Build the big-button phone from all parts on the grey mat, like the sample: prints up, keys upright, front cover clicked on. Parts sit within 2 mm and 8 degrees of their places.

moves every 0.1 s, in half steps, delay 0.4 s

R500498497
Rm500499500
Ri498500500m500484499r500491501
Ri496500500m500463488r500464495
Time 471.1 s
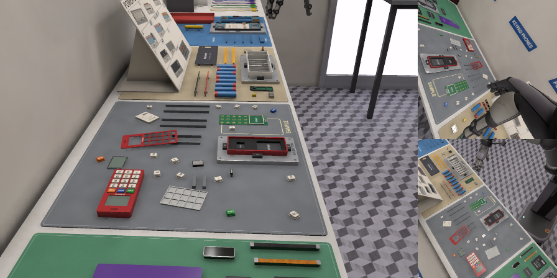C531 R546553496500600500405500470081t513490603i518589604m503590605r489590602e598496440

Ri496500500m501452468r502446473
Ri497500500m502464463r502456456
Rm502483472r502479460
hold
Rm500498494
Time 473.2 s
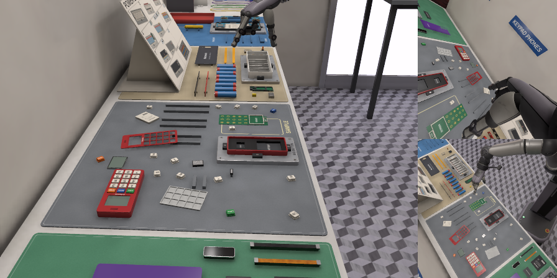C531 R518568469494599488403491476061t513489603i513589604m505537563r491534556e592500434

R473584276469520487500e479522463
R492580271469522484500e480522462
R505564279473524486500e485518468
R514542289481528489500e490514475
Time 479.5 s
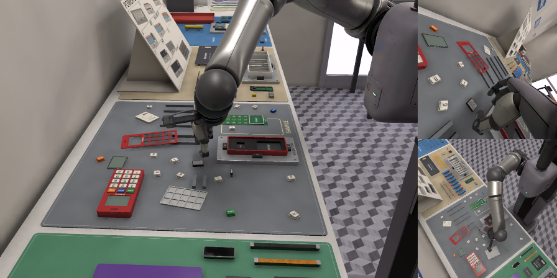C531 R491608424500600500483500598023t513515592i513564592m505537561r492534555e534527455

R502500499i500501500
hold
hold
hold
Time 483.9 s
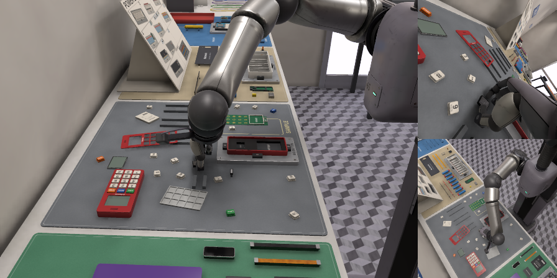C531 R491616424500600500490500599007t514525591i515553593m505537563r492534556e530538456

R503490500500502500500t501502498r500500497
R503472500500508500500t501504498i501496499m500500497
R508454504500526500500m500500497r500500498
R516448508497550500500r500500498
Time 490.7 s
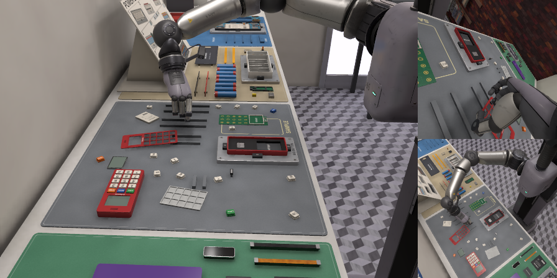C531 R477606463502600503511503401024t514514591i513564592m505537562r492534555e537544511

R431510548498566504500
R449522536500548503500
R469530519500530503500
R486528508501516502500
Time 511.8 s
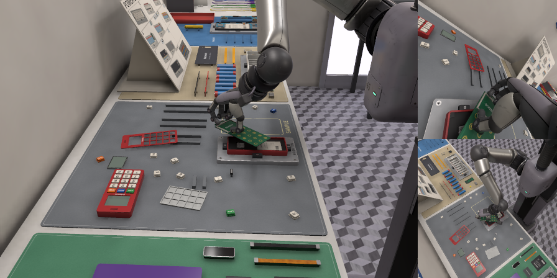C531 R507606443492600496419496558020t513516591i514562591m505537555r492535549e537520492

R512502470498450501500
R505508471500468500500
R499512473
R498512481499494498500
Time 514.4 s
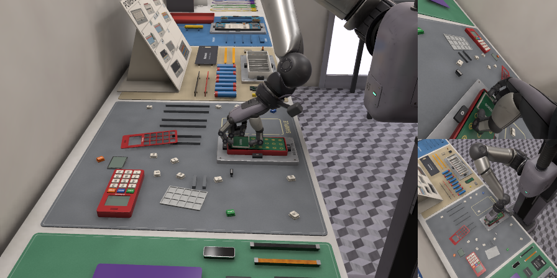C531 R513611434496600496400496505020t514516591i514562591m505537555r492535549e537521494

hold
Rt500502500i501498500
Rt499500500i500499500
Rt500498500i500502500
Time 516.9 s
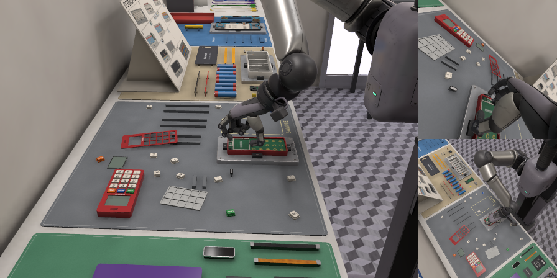C531 R513606427497600499414498551024t514514591i514565591m505537562r492534555e534521479

R488506466499578498500
R491508469499566498500
R494514477500548500500
R496520485500530500500
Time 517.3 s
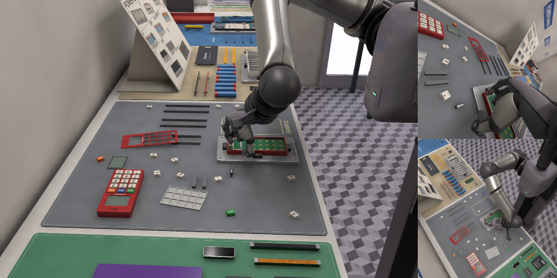C531 R510606420499600500463499593024t514514591i514565591m505537562r492534555e531530462

R498520491500516500500
hold
hold
hold
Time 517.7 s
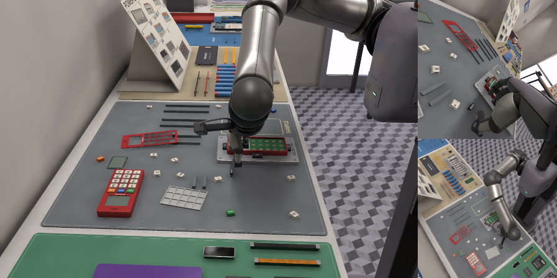C531 R509608415500600500500500600024t514514591i514565591m505537562r492534555e531536455

hold
R500500500
hold
hold
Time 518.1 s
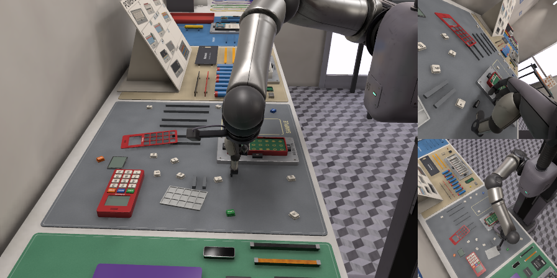C531 R509610414500600500504500600024t514514591i514565591m505537562r492534555e531538454

hold
R500504500t500504500i500496501
R500508500t501511500i501490501
R497512500t500502499i500498499
R497512500498500501500t500500499i500497500
R497514500t500504500i500496500
R500514500t500498500i501496500
R500514500t500501500i500497500
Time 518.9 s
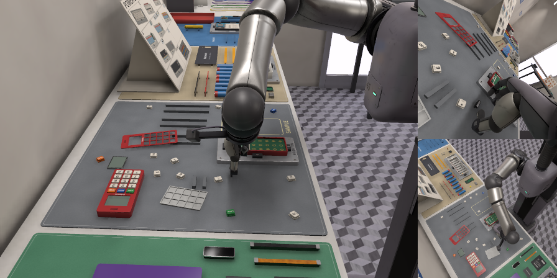C531 R508611414500600500504500600016t514519591i514559592m505537562r492534555e531538454

R500512500t500503500i500498500
R500508500t501504500
Rt501504500
Rt500500499i500498499
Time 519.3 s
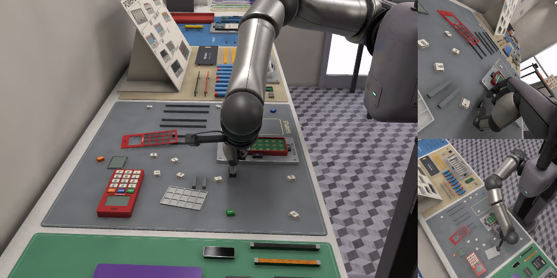C531 R508613414500600500504500600014t514520590i515556592m505537562r492534555e530540454

Rt500502499i501496498m500500498r500500498
Rt500499500i500499500m500500501r500500501
Rt500502501i500498501m500500501r500500501
Rt500504501i500496501
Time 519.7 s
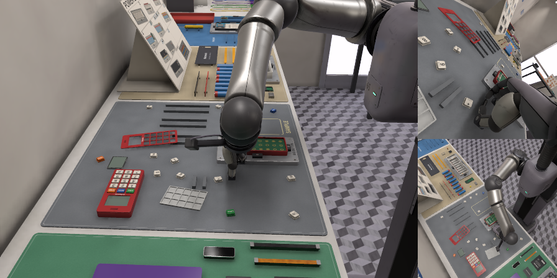C531 R508615414500600499504501600009t514523590i515554592m505537562r492534555e530541454

hold
Rt500504500i501495500
Rt500500499i500498499
Rt501502498i501497498m500500498r500500498
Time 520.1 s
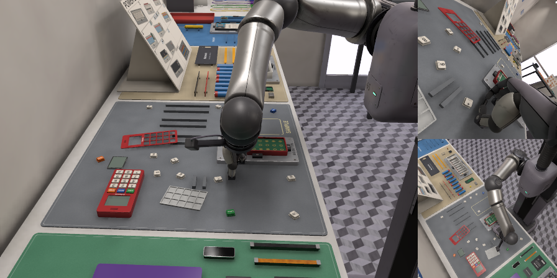C531 R508615414500600499504501600007t514525591i515551592m505537562r492534555e530540454

R502498499m500500497
R503482500501500502500t501504499i501497499r500500497
R502464506502500503500i500497499m500500497
R502450529507502512500
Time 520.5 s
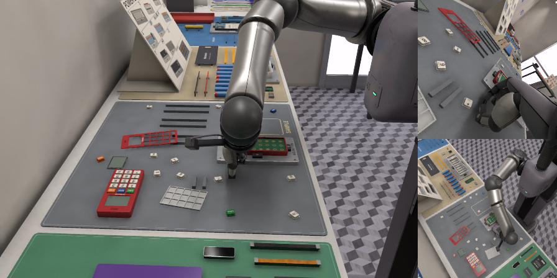C531 R508615414500600499504501600005t514525591i515549592m505537562r492534555e530540454

R504448556511504520500m500500498r500501498
R506462582517504528500
R508482596519504531500
R507500592520504528500
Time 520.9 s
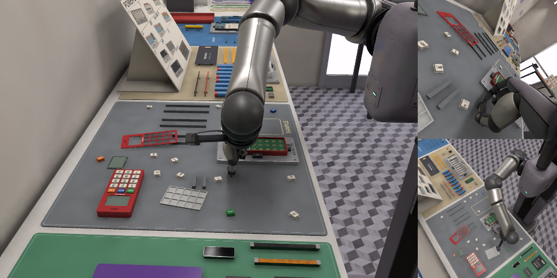C531 R508610416498600501504499600005t515525591i515549592m505537558r492534552e531537455

R504510579515504522500
R504518553508504514500
R502522532
R503516513502500503500
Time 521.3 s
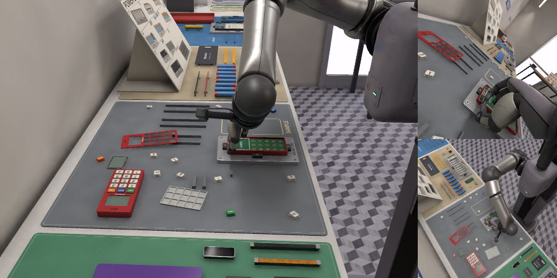C531 R508606431481598511508490599005t515525591i515549592m505537558r492535551e532529463

R500510503
R500502500
hold
hold
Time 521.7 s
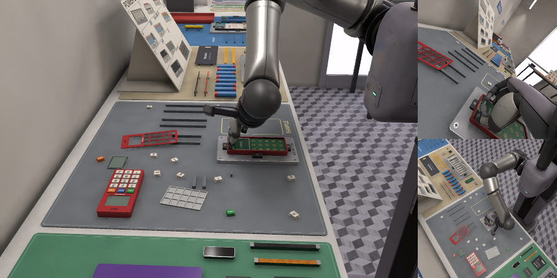C531 R508609438475596515510487599005t515525591i515549592m505537557r492535551e531528466

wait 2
R502504499501496502500
R503508500502490503500
R503510500
R503508500502494503500
R503504498
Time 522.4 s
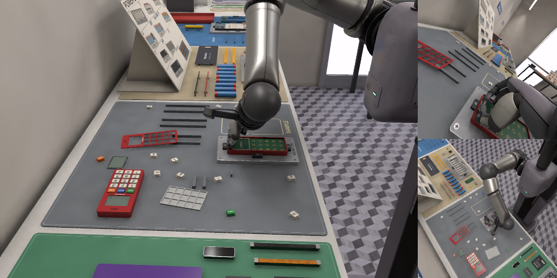C531 R508610438475596515509487599005t515525591i515549592m505537557r492535551e531529466

hold
R505500496498500497500t499503498
R505500496493500495500
R502500499484500487500
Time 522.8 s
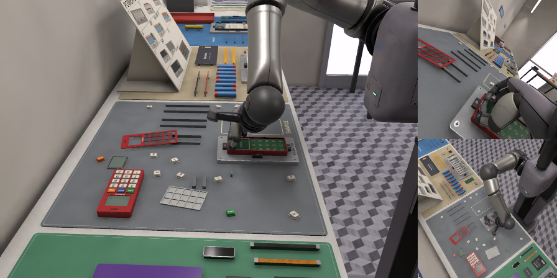C531 R508611439472595515505485599005t515525591i515549592m505537557r492535551e531529465

R500502500476498483500
R498500501479498483500
hold
hold
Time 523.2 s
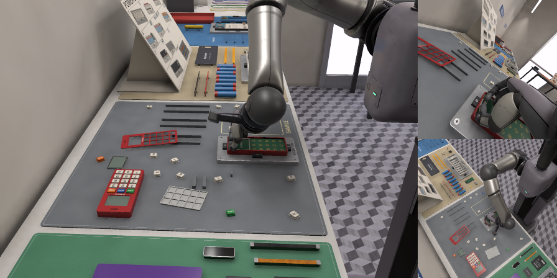C531 R509611438474596514505487599005t514525591i515550592m505537557r492535551e531529466

hold
hold
Rt500502499
Rt500501500i500499500
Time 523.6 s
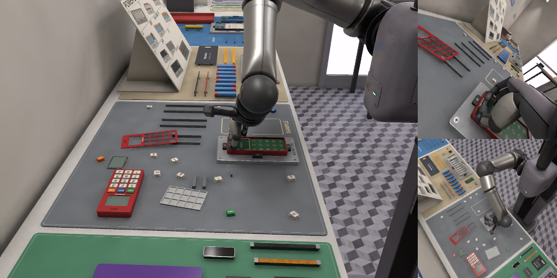C531 R509612438482598503503498600005t514525590i515550592m505537557r492535551e531529472

Rt500499500i500501500
Rt500498500i500502500
Rt500496500i500504500
Rt500492500i499510499m500500501r500500501
Rt499492500i498511499m500500503r500499503
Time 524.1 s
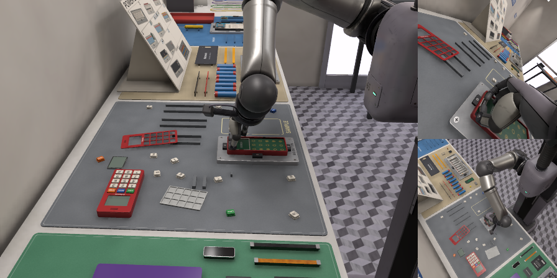C531 R509612438482598503503498600005t514526591i515550593m505537557r492535551e531529472

Rm500500504r500499504
Rt500498500
Ri500501500m500500502
Rr500500501
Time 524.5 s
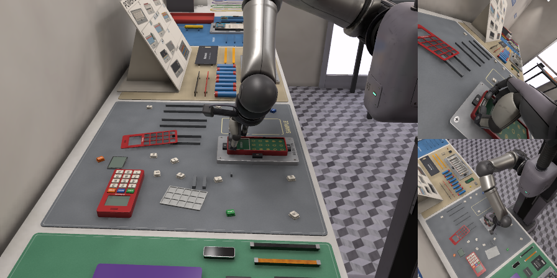C531 R509612438482598503503497600011t514522590i515554592m505537558r492535551e531529472

hold
R500496500
R496482498500498500500
R485466497500492500500
R457464491500476497500
R428470483501458494500
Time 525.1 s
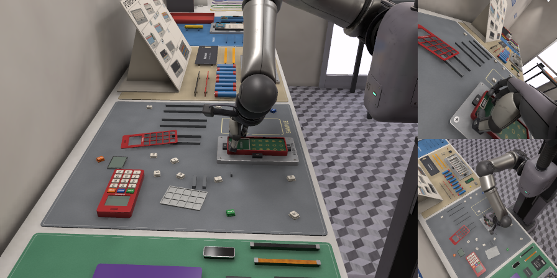C531 R509612438482598503503497600020t514516590i514562592m505536562r492534555e531529472

R401484479501438492500
R389492476501426492500
R386496476501418492500
R389498476504414492500
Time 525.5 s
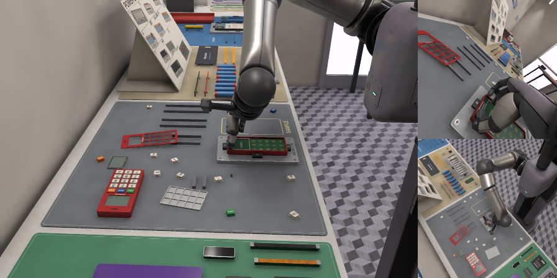C531 R504607437483598502495498600020t514516590i514562592m505536562r492534555e532527473

R392498476505412493500
R392500476505410493500
R390498475505412493500
R390498475506414495500
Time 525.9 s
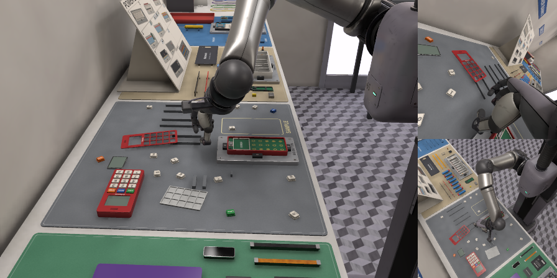C531 R486606433489599496454499589020t514516590i514562592m505536562r492534555e531528474

R392498474508420497500
R398502474508428497500
R411510479506440498500
R429522482504454499500
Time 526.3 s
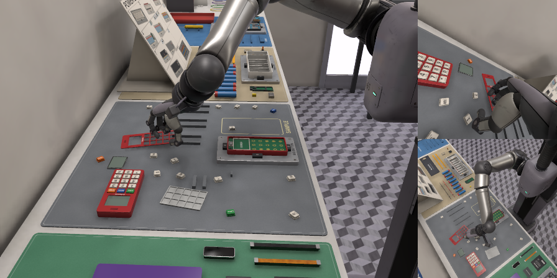C531 R467606429497600495416500555020t514516590i514562592m505536562r492534555e529533475

R454530488501470502500
R478532492500482503500
R492522496500492503500
hold
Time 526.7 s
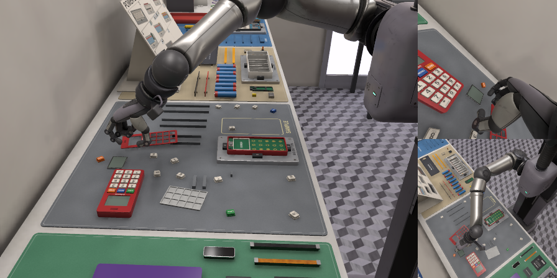C531 R452606426500600499402500520020t514516590i514562592m505536562r492534555e527540473

hold
hold
hold
hold
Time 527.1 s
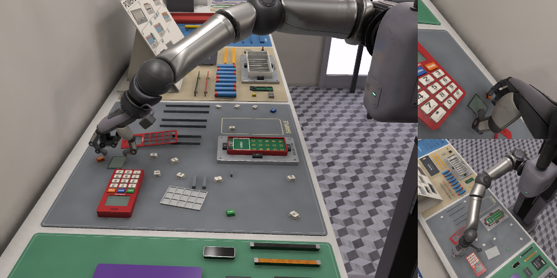C531 R446611424500600500400500506020t514516590i514562592m505536562r492534555e526547470

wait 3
R504498499
hold
hold
R502498499
hold
hold
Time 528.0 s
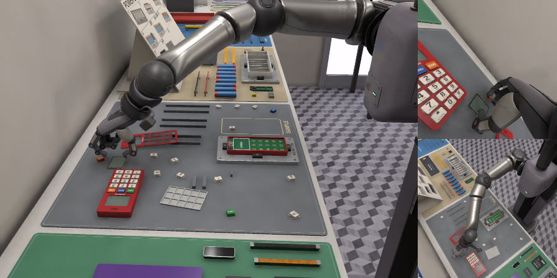C531 R446612424500600500400500506020t514516590i514562592m505536562r492534555e526548470

R502510496
R501522494
R501528494502500499500
R500524497
R502514499
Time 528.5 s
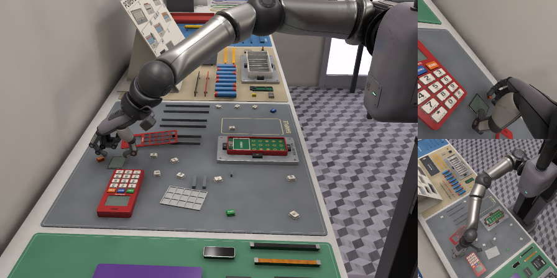C531 R446612424500600500400500506020t514516590i514562592m505536562r492534555e526548470

hold
hold
hold
Rt501505500i501495500
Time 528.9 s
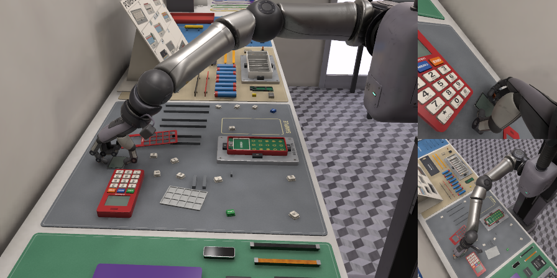C531 R446616423500600500400500506020t514516590i514562592m505536562r492534555e526551468

hold
Ri500495500
Rt500500499i500498499
Rt500503499i501496498m500500498r500500498
Ri501496498m500500497
R502488499t500505499i501496499r500500497
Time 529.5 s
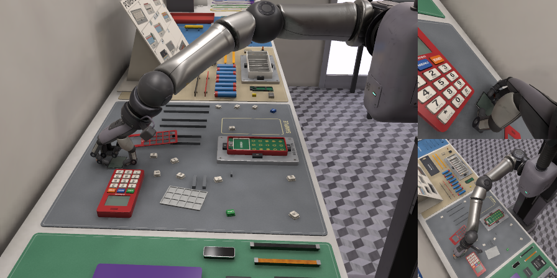C531 R446616423500600500400500506017t514518591i514560592m505536562r492534555e526551468

R503468500m500500497
R520448502m500500497r500500498
R550436509500500503500r500500498
R588444514
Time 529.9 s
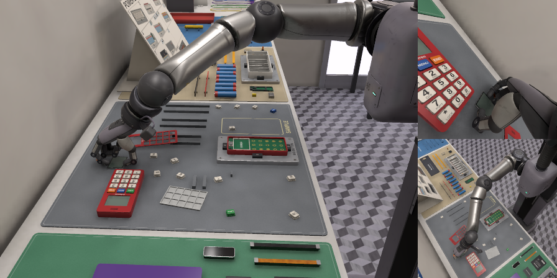C531 R446616423500600500400500506018t514518591i514559592m505537560r492534554e526551468

R623464522501498504500i500495498m500500498r500500498
R646484526
R658496528502498503500e535430577
R661498528502500503500m500501499r500501499
